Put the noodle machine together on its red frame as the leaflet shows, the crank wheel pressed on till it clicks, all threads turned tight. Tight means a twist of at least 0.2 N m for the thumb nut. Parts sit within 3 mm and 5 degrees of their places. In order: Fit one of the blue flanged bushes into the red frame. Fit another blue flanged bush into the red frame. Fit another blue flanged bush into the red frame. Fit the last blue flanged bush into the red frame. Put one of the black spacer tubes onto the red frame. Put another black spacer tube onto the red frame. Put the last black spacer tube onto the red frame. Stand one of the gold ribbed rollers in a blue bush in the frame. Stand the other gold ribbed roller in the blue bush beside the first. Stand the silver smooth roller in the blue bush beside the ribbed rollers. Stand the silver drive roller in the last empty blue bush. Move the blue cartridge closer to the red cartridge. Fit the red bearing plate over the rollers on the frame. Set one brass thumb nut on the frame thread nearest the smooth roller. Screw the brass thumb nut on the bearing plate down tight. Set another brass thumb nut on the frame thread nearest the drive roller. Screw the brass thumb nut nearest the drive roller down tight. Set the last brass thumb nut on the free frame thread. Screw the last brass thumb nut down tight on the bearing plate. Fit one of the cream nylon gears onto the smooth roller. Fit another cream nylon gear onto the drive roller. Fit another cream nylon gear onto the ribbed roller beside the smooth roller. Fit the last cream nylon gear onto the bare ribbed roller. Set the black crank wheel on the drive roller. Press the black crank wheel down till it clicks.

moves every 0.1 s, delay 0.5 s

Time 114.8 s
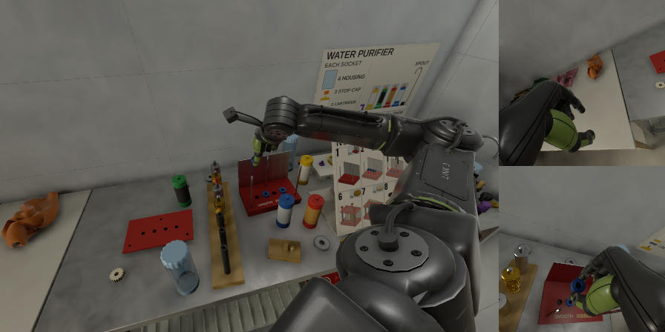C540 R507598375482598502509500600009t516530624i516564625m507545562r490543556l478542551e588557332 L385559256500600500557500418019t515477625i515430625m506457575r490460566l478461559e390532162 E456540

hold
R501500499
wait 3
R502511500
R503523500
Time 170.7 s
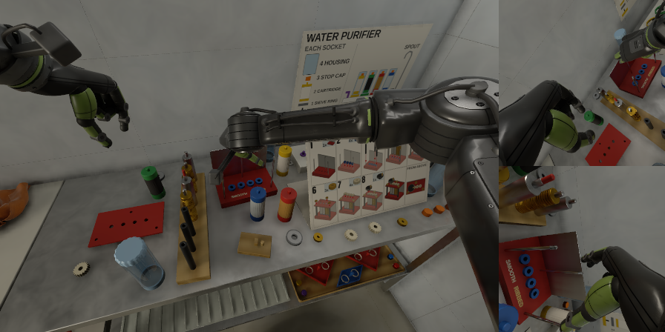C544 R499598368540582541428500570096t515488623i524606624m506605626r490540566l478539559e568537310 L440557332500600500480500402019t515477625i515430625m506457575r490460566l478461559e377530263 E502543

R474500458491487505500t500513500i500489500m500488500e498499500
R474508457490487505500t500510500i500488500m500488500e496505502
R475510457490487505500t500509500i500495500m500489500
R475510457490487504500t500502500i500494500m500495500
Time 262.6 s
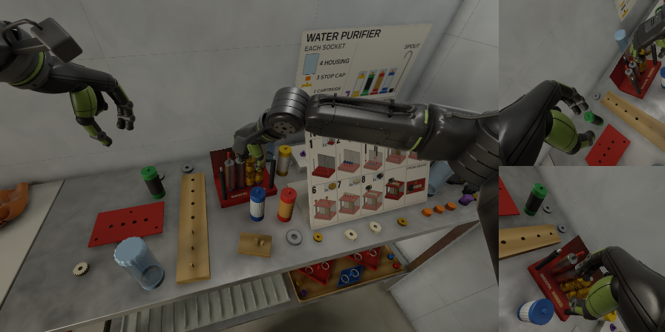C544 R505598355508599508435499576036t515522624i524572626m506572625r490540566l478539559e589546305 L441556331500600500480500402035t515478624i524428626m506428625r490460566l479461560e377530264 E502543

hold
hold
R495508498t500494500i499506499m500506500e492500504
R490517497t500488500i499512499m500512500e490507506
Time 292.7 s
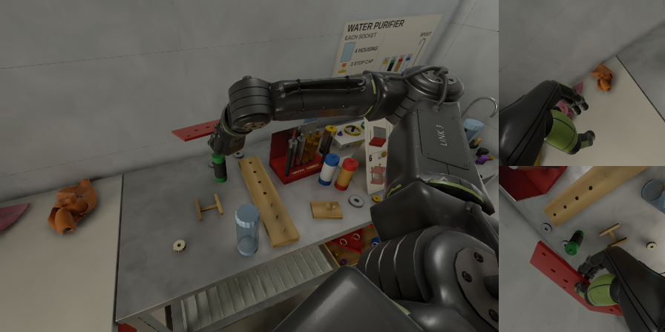C543 R482576368443516581513599489000t515546623i523563624m506561624r490543556l478542551e576544338 L391555272500600500545500411035t515478624i524428626m506428625r490460566l479461560e383530179 E463543

R508500509508498506500
Rt500525487m500487494
hold
hold
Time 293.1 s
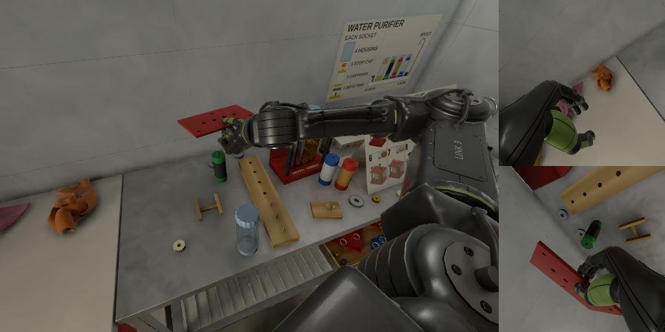C543 R487576374438491578499600510001t515546623i523563624m506561624r490543556l478542551e588551332 L391555272500600500545500411035t515478624i524428626m506428625r490460566l479461560e382530179 E463543

hold
hold
R500497499
hold
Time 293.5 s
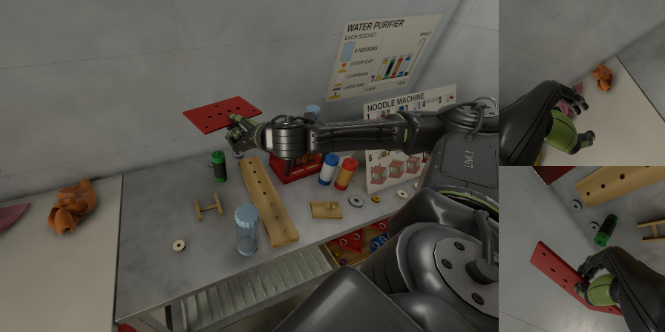C543 R490576378437477574489597521001t515546623i523563624m506561624r490543556l478542551e593554327 L390555272500600500545500411035t515478624i524428626m506428625r490460566l479461560e382530179 E463543

hold
R500498499
hold
B499500499
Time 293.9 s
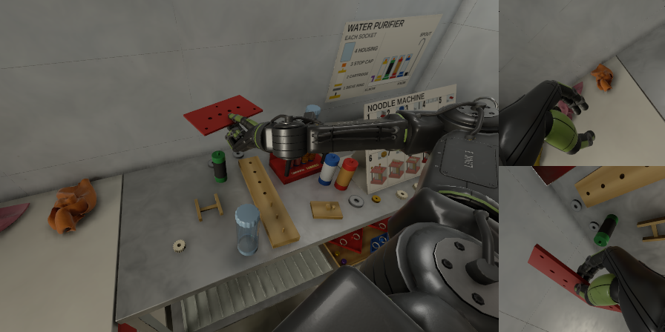C543 R490576378437477574490597521001t515546623i523562624m507561624r490543556l478542551e593553328 L391555272500600500545500411035t515478624i524428626m506428625r490460566l479461560e382530179 E463543

B493496490
B482490473
B470483455
R508497498501500502500 B462479443
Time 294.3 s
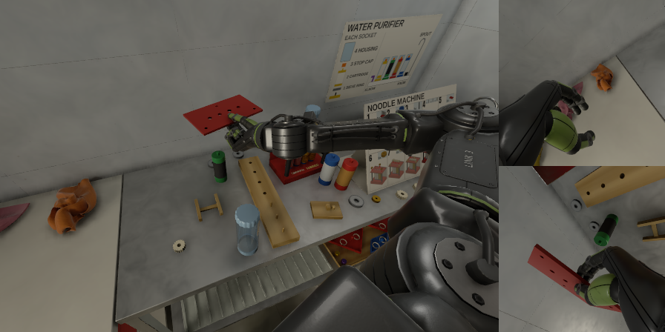C543 R490576378437477574490597521001t515546623i523562624m507561624r490543556l478542551e593553328 L391555272500600500545500411035t515478624i524428626m506428625r490460566l479461560e382530179 E463543

B459477439
B460478442
B468482453
B480489469
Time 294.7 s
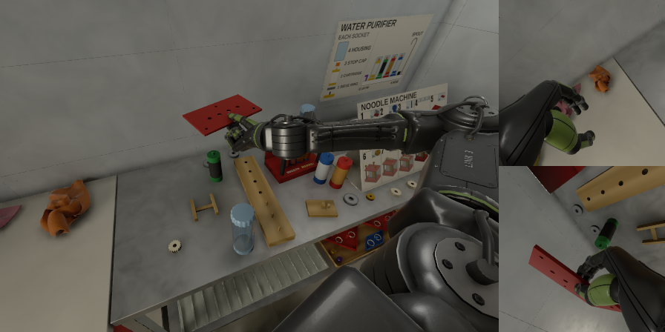C544 R491576378437478574490597521001t515546623i523562624m507561624r490543556l478542551e596553327 L391556272501600500545500411035t515478624i524428626m506428625r490460566l479461560e385530178 E463543

Rt502526486i499490496
hold
hold
hold
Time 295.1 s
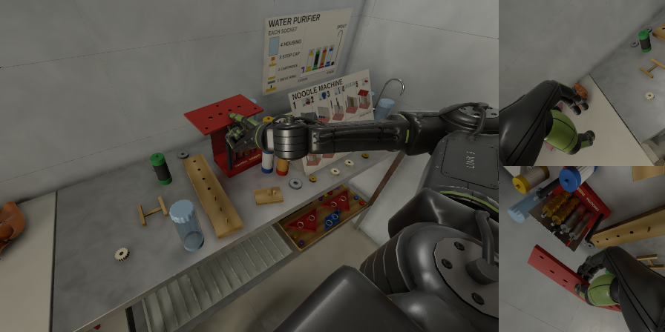C543 R490575378437476574488597521001t514546623i523562624m507561624r490543556l478542551e592554327 L391554271499600500545501411035t515478624i524428626m506428625r490460566l479461560e381530179 E463543

hold
hold
hold
hold
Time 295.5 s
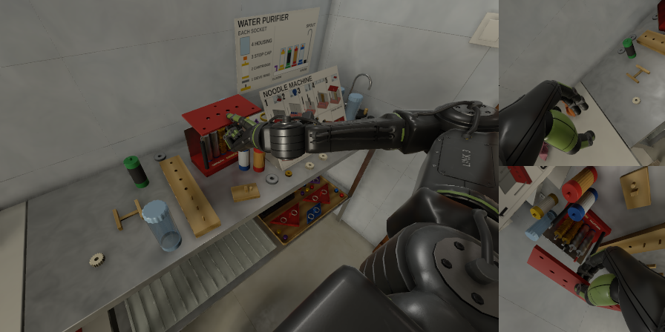C543 R489575379437476574489597521001t514546623i523562624m507561624r490543556l478542551e591553329 L389555272500600500545500411035t515478624i524428626m506428625r490460566l479461560e381530179 E463543

hold
hold
R500498510500500500500e498494501
R500501521499499500500
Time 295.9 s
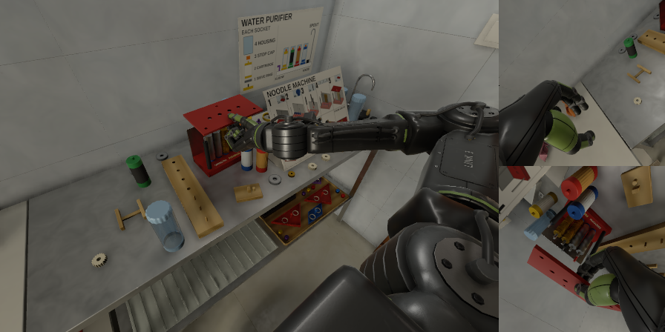C543 R490576378437477574489597521001t514546623i523562624m507561624r490543556l478542551e593554327 L391555272500600500545500411035t515478624i524428626m506428625r490460566l479461560e382530179 E463543

R499515531498499499500
R498532535497499499500
R499533531498499499500t503527486
R500529523498499499500
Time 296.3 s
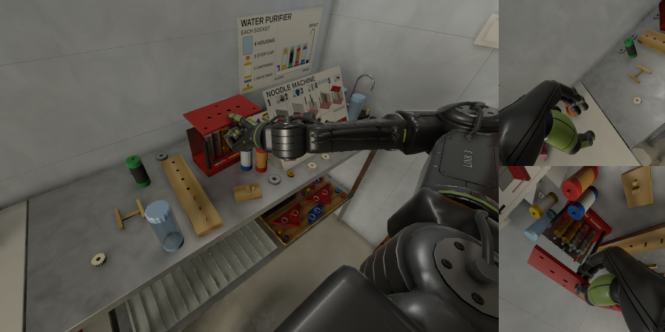C543 R490576379437477574489597521001t514546623i523562624m507561624r490543556l478542551e593553328 L390555272500600500545500411035t515478624i524428626m506428625r490460566l479461560e383530179 E463543

R500516511
hold
hold
hold
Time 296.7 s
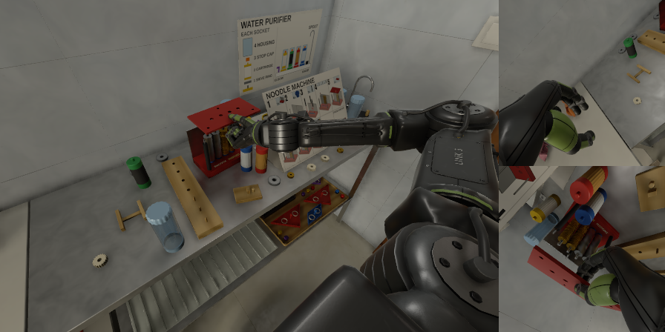C543 R489584391436480574490598518001t514546623i523562624m507561624r490543556l478542551e590554330 L390557272500600500545500411035t515478624i524428626m506428625r490460566l479461560e382530179 E463543

R491500507
R483503516501501501500
R480505519502501501500
R483506516
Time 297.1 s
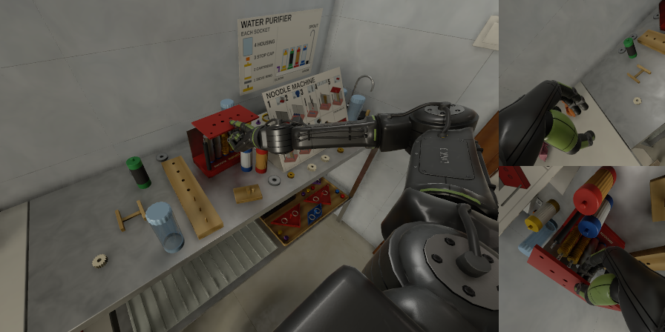C543 R489593397435482574491598516001t515546623i523562624m507561624r490543556l478542551e587556332 L391557272500600500545500411035t515478624i524428626m506428625r490460566l479461560e382530178 E463543

R490503509
hold
hold
hold
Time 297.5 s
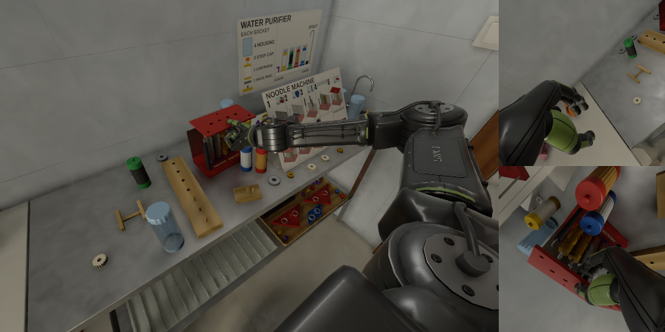C543 R485593401435481574490598517001t515546623i523562624m507561624r490543556l478542551e583557335 L390557272500600500545500411035t515478624i524428626m506428625r490460566l479461560e382530179 E463543

hold
hold
hold
R500498500
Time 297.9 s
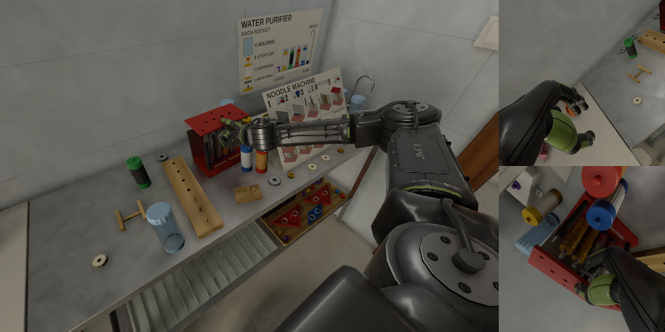C543 R481596405436480574490598518001t515546623i523562624m507561624r490543556l478542551e578558337 L391557272500600500545500411035t515478624i524428626m506428625r490460566l479461560e383530178 E463543

hold
R501498499
hold
hold
